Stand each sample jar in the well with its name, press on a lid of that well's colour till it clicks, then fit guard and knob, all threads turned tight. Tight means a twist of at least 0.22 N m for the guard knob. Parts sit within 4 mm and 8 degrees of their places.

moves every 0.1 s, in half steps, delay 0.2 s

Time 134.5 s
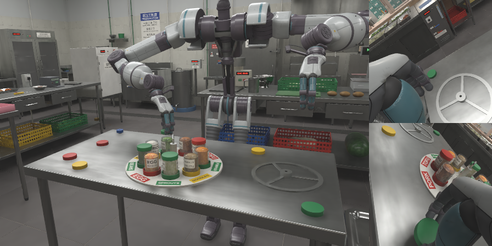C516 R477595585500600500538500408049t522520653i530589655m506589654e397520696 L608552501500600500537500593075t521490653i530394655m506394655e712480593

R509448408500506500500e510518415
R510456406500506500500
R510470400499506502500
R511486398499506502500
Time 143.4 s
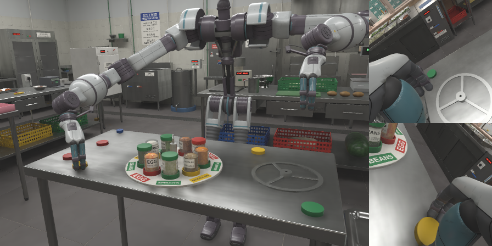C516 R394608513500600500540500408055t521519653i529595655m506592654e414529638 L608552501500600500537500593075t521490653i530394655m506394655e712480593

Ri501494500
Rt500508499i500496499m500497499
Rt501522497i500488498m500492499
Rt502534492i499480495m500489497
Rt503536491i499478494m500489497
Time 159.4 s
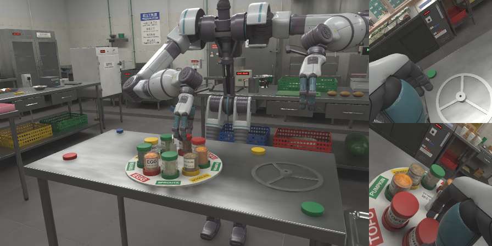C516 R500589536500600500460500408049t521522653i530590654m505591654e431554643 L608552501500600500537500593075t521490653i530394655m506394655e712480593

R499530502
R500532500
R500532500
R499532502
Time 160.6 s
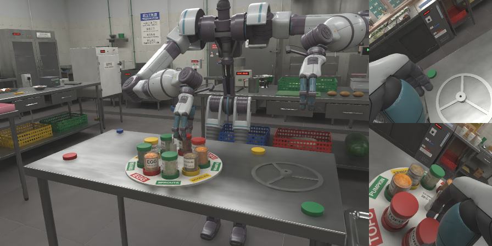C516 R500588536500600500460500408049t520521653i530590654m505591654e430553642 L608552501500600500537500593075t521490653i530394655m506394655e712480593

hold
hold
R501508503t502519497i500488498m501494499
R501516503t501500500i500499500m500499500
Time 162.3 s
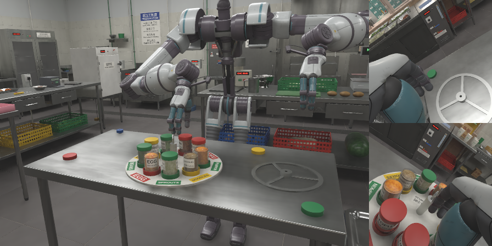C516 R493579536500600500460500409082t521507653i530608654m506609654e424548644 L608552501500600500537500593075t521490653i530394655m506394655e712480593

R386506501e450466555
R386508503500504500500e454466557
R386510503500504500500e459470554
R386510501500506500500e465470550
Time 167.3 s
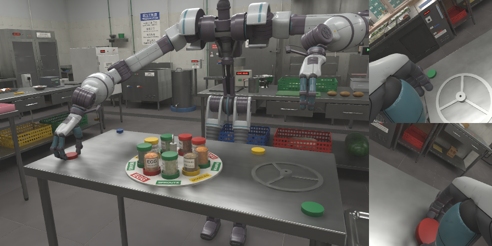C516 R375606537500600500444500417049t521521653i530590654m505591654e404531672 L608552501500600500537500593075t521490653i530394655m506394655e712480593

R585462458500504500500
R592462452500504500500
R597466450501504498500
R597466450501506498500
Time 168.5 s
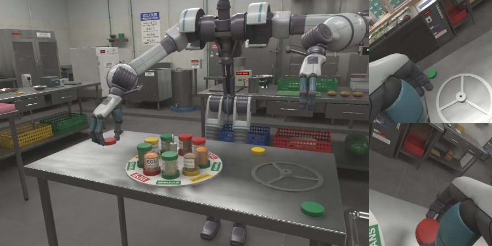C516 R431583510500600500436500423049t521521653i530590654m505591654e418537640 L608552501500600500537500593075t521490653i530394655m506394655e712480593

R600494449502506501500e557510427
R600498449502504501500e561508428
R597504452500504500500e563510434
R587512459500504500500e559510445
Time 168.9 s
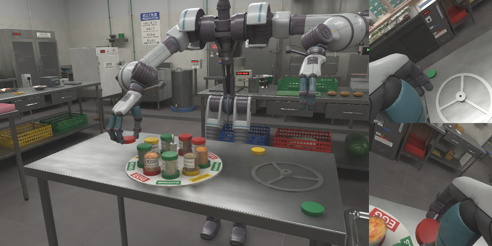C516 R452580499500600500433500426049t521521653i530590654m505591654e430539625 L608552501500600500537500593075t521490653i530394655m506394655e712480593

R561522469500504500500
R536524481
R514518493
hold
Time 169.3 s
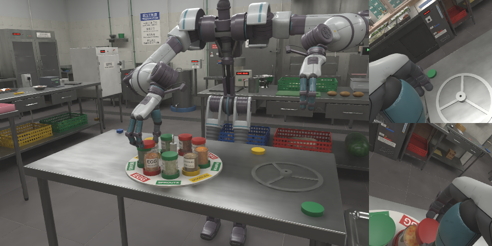C516 R468583491500600500431500428049t521521653i530590654m505591654e440541616 L608552501500600500537500593075t521490653i530394655m506394655e712480593

hold
hold
R501506498
R502510496t502536491m501487496
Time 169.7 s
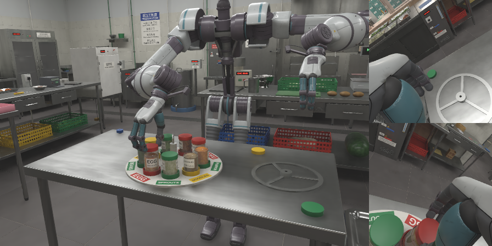C516 R469584491500600500431500428049t521521653i530590654m505591654e441542616 L608552501500600500537500593075t521490653i530394655m506394655e712480593

R502514496
R501516498
R500518500
R500518500
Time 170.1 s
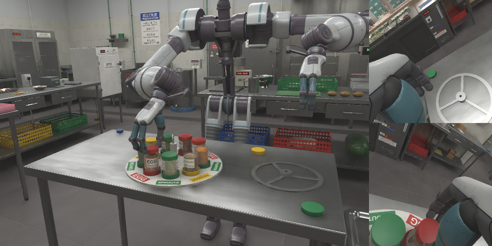C516 R469586490500600500431500428049t521521653i530590654m505591654e442542616 L608552501500600500537500593075t521490653i530394655m506394655e712480593

R500514500
R500512500
hold
hold
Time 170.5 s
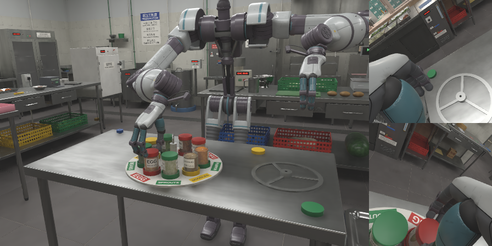C516 R469589490500600500431500428049t521521653i530590654m505591654e442543616 L608552501500600500537500593075t521490653i530394655m506394655e712480593

hold
R500514500
R500522500
R500528500
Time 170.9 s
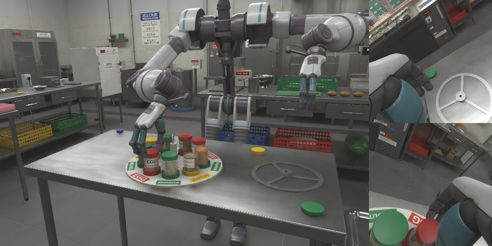C516 R469589490500600500431500428049t521521653i530589654m505590654e443544616 L608552501500600500537500593075t521490653i530394655m506394655e712480593

R500532500
R500536500t504537491m501488497
hold
R499536502
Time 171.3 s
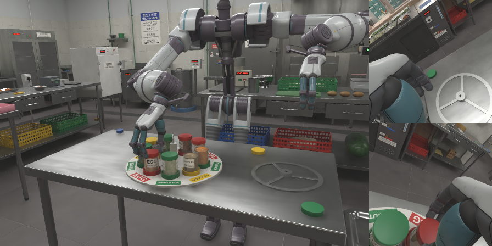C516 R469590490500600499431499428049t520521653i530589654m505590653e443544616 L608552502500600500537500593075t521490653i530394655m506394655e712480593

R499534502
R500522500e497500501
R500508500
R500500500
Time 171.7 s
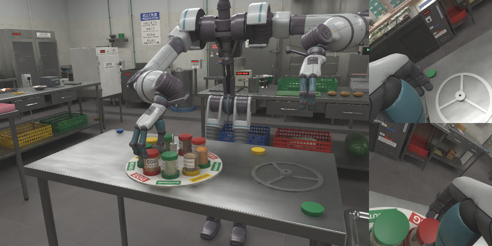C516 R469590490500600499431499428049t520521653i530589654m505590653e443544616 L608552502500600500537500593075t521490653i530394655m506394655e712480593

R500490500
R500488500
R500486500
hold
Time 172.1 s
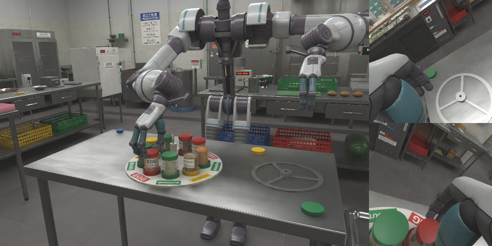C516 R469589490500600500431500428049t521521653i530589654m506591654e442543616 L608552501500600500537500593075t521490653i530394655m506394655e712480593

hold
hold
hold
hold
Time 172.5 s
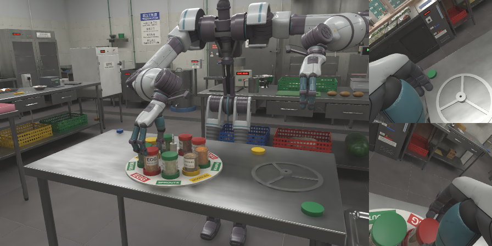C516 R469587490500600500431500428049t521521653i530589654m506591654e442543616 L608551501500600500537500593075t521490653i530394655m506394655e712480593

R499506502
R499510502
R502510501
R502508501
R502504501
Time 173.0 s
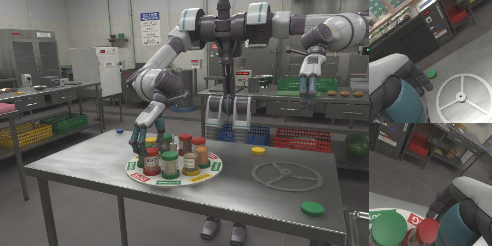C516 R469589490500600500431500428049t521521653i530589654m506591654e442543616 L608552501500600500537500593075t521490653i530394655m506394655e712480593

hold
hold
R500500500
Rt503528494i499483496m500491497
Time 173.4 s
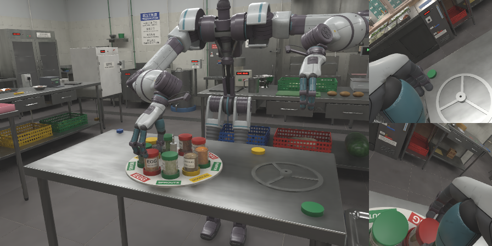C516 R469589490500600500431500428049t521521653i530589654m506591654e442543616 L608552501500600500537500593075t521490653i530394655m506394655e712480593

Rt501510499i500494499m500497499
R500498500t500499500i500501500m500501500
hold
Ri500501500m500501500
Rt500500499m500501500
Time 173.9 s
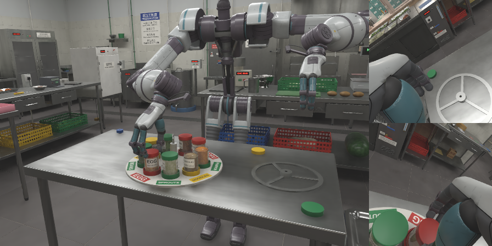C516 R469589490500600500431500428052t521519653i530591654m505592654e442543616 L608552501500600500537500593075t521490653i530394655m506394655e712480593

Rt500498500i500503500m500503500
R502496501t500495500i500507500m500507500
R500490500t501494500i500510500m500508500
R500484500t501497500i500507500
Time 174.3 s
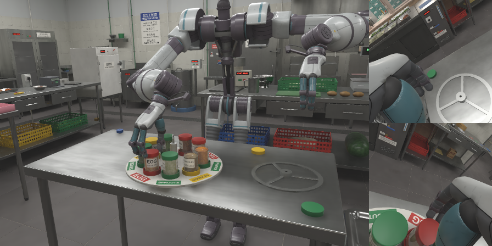C516 R469589490500600500431500428056t521517653i530593654m505594654e442543616 L608552501500600500537500593075t521490653i530394655m506394655e712480593

R499478502t501500500
R499476502m501501500
R500478500
R500486500
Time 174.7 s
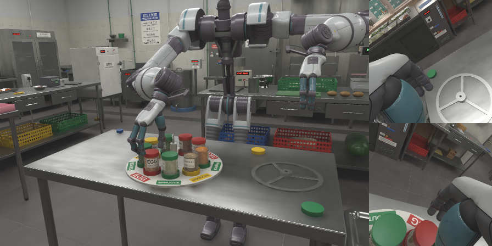C516 R469585490500600500431500428067t521514653i530601654m505601654e442542616 L608552501500600500537500593075t521490653i530394655m506394655e712480593

hold
hold
hold
Rt500504500i499496500m500497500
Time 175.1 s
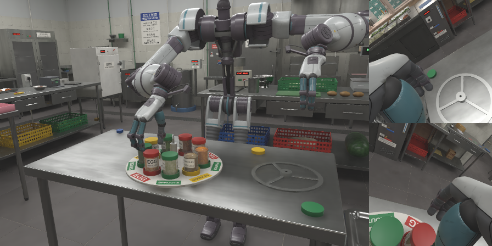C516 R469582490500600500431500428067t522514653i530601654m506601654e441541615 L608552501500600500537500593075t521490653i530394655m506394655e712480593

Rt500508500i499493500m500493500
Rt500510500i500490500m500490500
Rt500511500i500489500m500489500
Rt500510500i500489500m500489500
Rt500509500i500489500m500489500
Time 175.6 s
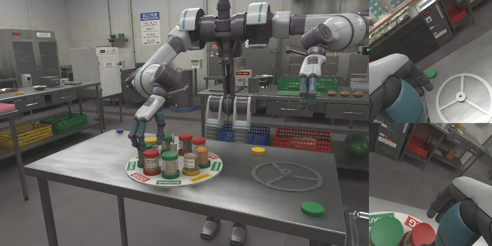C516 R469582490500600500431500428047t522524653i530591655m506592654e441541615 L608552501500600500537500593075t521490653i530394655m506394655e712480593

Rt500509500i500494500m500490500
Rt500508500i500495500m500495500
Rt500503500i500496500m500497500
Rt500503500
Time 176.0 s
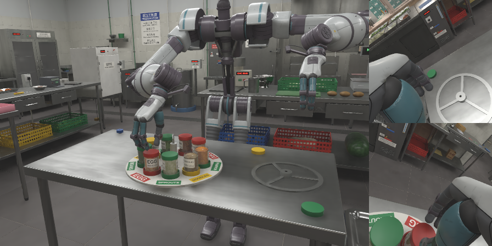C516 R469582490500600500431500428026t522535653i530581655m506580654e441541615 L608552501500600500537500593075t521490653i530394655m506394655e712480593

Rt500505499i500496499m500497500
Rt499500500i500499500m500499500
R500504500t500502500i500498500
R500514500t500499500i500501500e497500501
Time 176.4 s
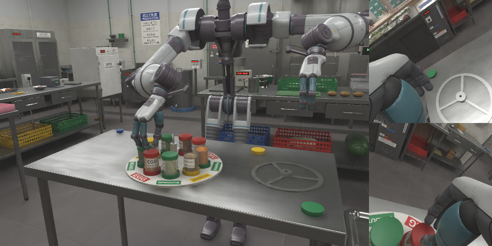C516 R469582490500600500431500428018t522539653i530577654m506577654e441541615 L608552501500600500537500593075t521490653i530394655m506394655e712480593

R500520500i500501500
R500522500
R500518500
R500518500
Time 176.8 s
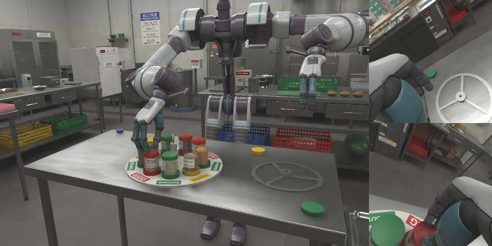C516 R469586490500600500431500428020t522538653i530578654m506578654e441542616 L608552501500600500537500593075t521490653i530394655m506394655e712480593

R500522500
R500526500t500500501
R500530500t500499501
R499532502t500503500i500498500m500499500
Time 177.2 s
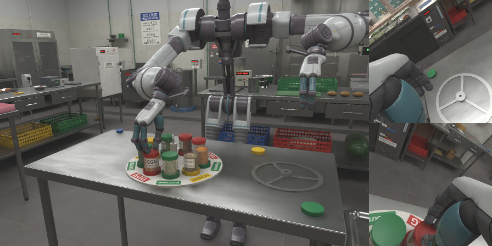C516 R469586490501600499431500428020t521538653i530578654m506578654e442542616 L608552502500600500537500593075t521490653i530394655m506394655e712480593

R497534501t501506498i500495499m500498499
hold
R497530501t501505499i500496499
R499520502
R498510499t501508499i500495499m500499500
R498498499
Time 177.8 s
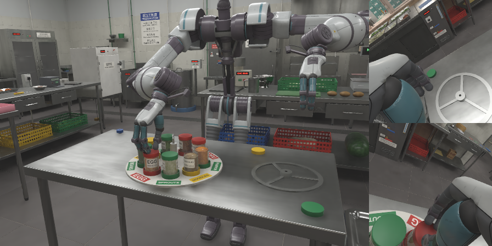C516 R469586490501600499431500428018t521539652i530578654m506576653e442543616 L608552502500600500537500593075t521490653i530394655m506394655e712480593

R498488499t501506499
R498478499t500494501i500505501m500503501
R500478500t500492502
hold
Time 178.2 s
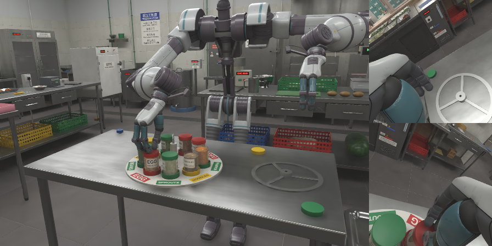C516 R469585490500600500431500428009t522545652i530573653m506575653e441542615 L608552501500600500537500593075t521490653i530394655m506394655e712480593

Rt500498501
hold
hold
hold
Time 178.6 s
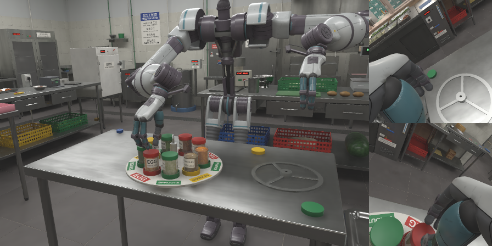C516 R469582490500600500431500428021t521538654i530578654m506578654e441541615 L608552501500600500537500593075t521490653i530394655m506394655e712480593

hold
hold
R500504500
hold
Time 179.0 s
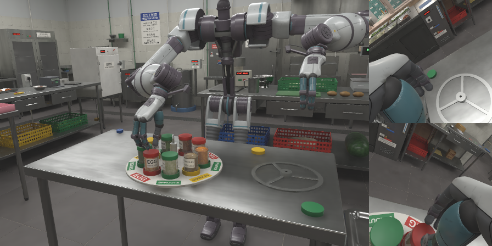C516 R469582490500600500431500428020t522538654i530578654m506578654e441541615 L608552501500600500537500593075t521490653i530394655m506394655e712480593

hold
hold
Rt500499499i500501500m500501500
Rt500495499i500505500m500505500
Rt500492500i500508500m500508500
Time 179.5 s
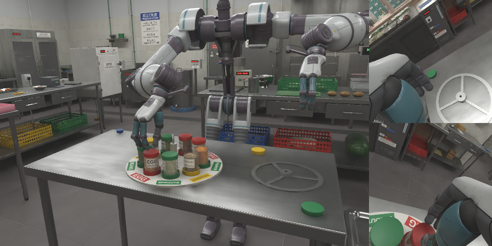C516 R469583490500600500431500428021t522538653i530578654m506578654e442542615 L608552501500600500537500593075t521490653i530394655m506394655e712480593

Rt500489500i500510500m500510500
Rt500489500i500511500m500511500
Rt500488500i500511500m500511500
Rt500488500i500511500m500511500
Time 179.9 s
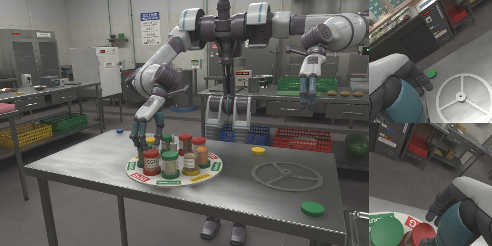C516 R469583490500600500431500428042t521527653i530589654m506589654e442542615 L608552501500600500537500593075t521490653i530394655m506394655e712480593

Rt500488500i500511500m500511500
Ri500508500m500508500
hold
hold
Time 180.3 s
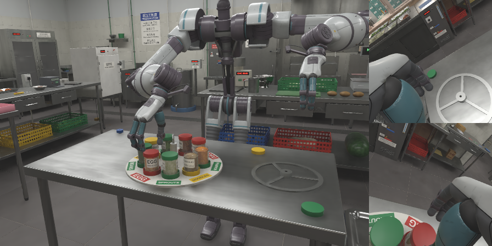C516 R469583490500600500431500428069t521513653i530603654m506602654e442542615 L608552501500600500537500593075t521490653i530394655m506394655e712480593

hold
R500502500
R499514502e498500504
R499528502e500504504
R500534500e502510505
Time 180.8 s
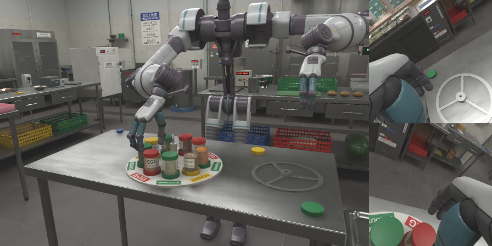C516 R469584490500600500431500428072t521512653i530604654m506604654e441542616 L608552501500600500537500593075t521490653i530394655m506394655e712480593

R500532500e505512504
R500520500e503506503
hold
hold
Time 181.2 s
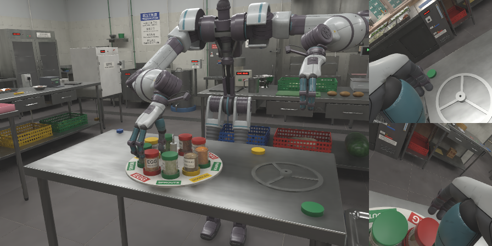C516 R469589490500600500431500428072t521512653i530604654m506604654e442543616 L608552501500600500537500593075t521490653i530394655m506394655e712480593

hold
Rt500503500i500498500m500498500
Rt500507500i500494500m500495500
Rt500510500i500491500m500492500
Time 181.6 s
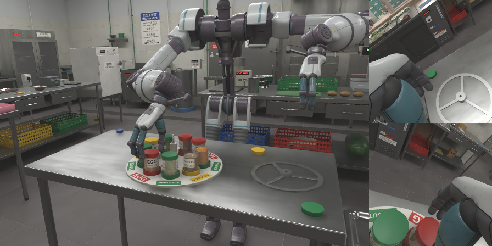C516 R469590490500600500431500428071t521512653i530604654m506604654e442543616 L608552501500600500537500593075t521490653i530394655m506394655e712480593

Rt500512500i500489500m500490500
Rt500510500i500489500m500489500
Rt500496500i500489500m500489500
Rt501504499i500497499m500499499
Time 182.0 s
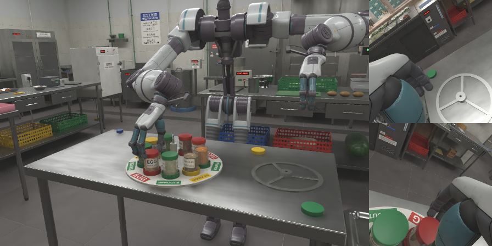C516 R469589490500600500431500428052t521521653i530593655m506594655e442543616 L608552501500600500537500593075t521490653i530394655m506394655e712480593

Rt502520496i500491498m500498498
Rt503536492i500486496m500496498
Rt503537491i500481495m500492497
Rt503536491i499477494m500488497
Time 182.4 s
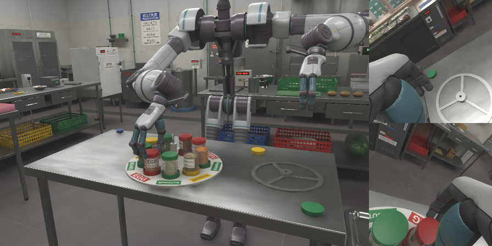C516 R469590490500600500431500428050t522522653i530592654m506593654e442543616 L608552501500600500537500593075t521490653i530394655m506394655e712480593

hold
hold
Ri499477495
hold
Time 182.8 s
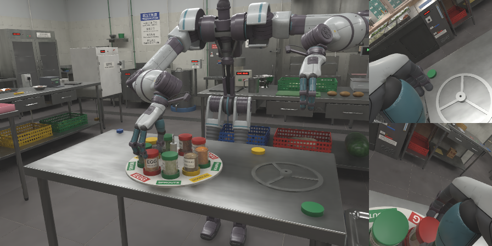C516 R469590490500600500431500428049t521523653i530592654m505592654e442543616 L608552501500600500537500593075t521490653i530394655m506394655e712480593

R500498500
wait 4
R500496500
R500492500
R500490500
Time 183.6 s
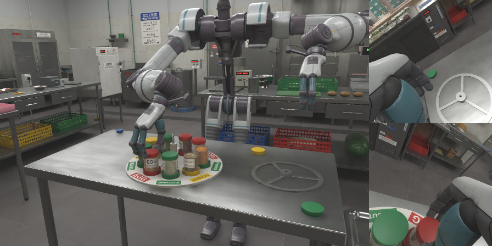C516 R469589490500600500431500428049t521523653i530592654m505592654e442543616 L608552501500600500537500593075t521490653i530394655m506394655e712480593

R500492500
hold
R500496500
hold
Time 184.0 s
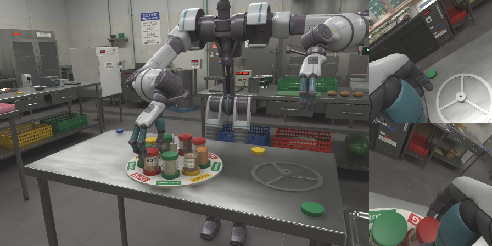C516 R469588490500600500431500428049t521523653i530592654m505592654e442543616 L608552501500600500537500593075t521490653i530394655m506394655e712480593

Rt502535491
hold
R500502500t501527494i500482496m501491498 L499500502t500501500i500499500m500499500
R500508500t501509499i500494499m500497499 L494494508t500503500i500496500m500496500
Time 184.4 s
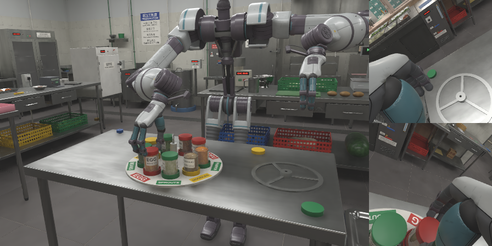C516 R469588490500600500431500428049t521523653i530592654m505592654e442543616 L608552501500600500537500593075t521490653i530394655m506394655e712480593

R500512500t501500500i500501500m500501500 L488490517
R500510500t501500500 L477508529
Rt501500500i500501500m500501500 L467534540
Rt500500499i500501500m500501500 L460558553t500501500
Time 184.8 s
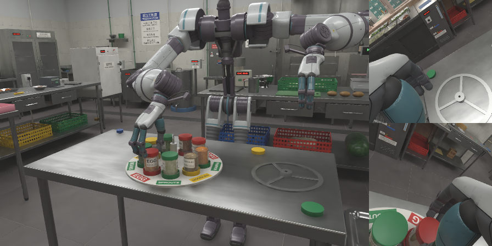C516 R469589490500600500431500428052t521521653i530593655m505593654e442543616 L606551504500600500537500593081t521492653i530391655m506391655e712480593

R500498500t500498500i500503500m500503500 L455570559
R500494500t500494500i500507500m500507500 L451574564
R500488500t500490500i500510500m500509500 L451574564e481530474
R498476504t500489500i500509500m501510500 L449574563
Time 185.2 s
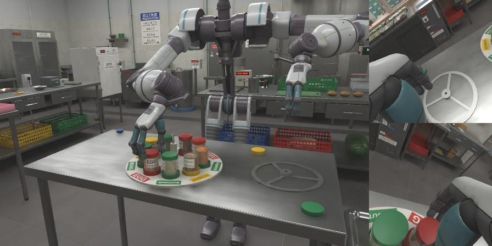C516 R469589490500600500431500428057t521519653i530596655m505596654e442543616 L598563515500600500537500593082t521493653i530391655m506391655e710485590

R493464510t500494500m501505500 L450574561
R480456526t500499500 L450578566
R466452544500498500500 L451576564
R449458568e436490558 L455572559
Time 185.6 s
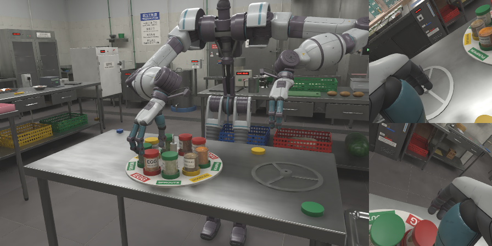C516 R468584492500600500431500428077t521509653i530605655m506605654e439542618 L587579528500600499537501593082t521493653i530391655m506390655e705494584

R438468584500498500500e427490575 L461568551
R433474591500496500500e426490586 L472556536
R433472591e429486589 L485542520
R434472594503496499500 L494524508
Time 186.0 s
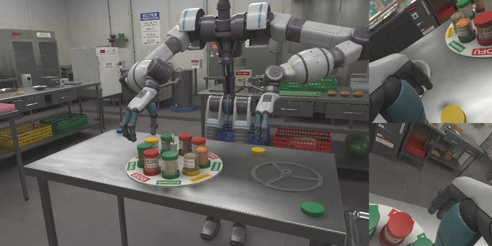C516 R457576506500600499432499426075t521510653i530606655m506605654e425540633 L578594540500600500537500593082t521493653i530391655m506391655e698506579

R434474594 L498508504502502501500
R432472593503496499500
R432474593
R432474593503496499500e445458603
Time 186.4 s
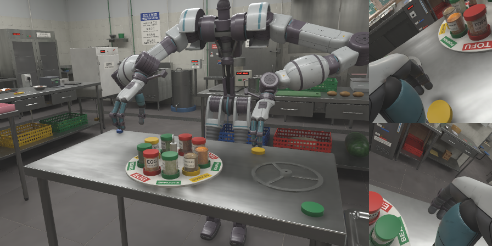C516 R444570525499600499434499425075t521510653i530606655m506605654e412536652 L577598542500600500537500593082t521493653i530391655m506390655e698507579

R433474591e447450604
R433472591500496500500 L501500498
R433476591
R432472593501496498500
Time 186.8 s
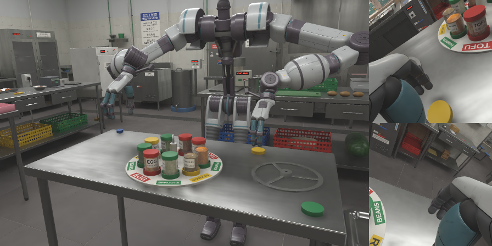C516 R429564545500600499436499423075t521510653i530606655m506605654e401527674 L577598542500600500538500593082t521493653i530391655m506390655e698507579

R432472593
R433472591503498499500
R434474589502496501500
R437474586500496500500
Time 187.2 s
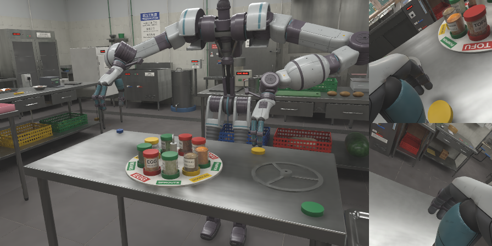C516 R415558564500600499438499421075t521510653i530606655m506605654e394512698 L577598542500600500538500593082t521493653i530391655m506390655e698507579

R441476581
R454480563501498498500
R469486541
R485494520
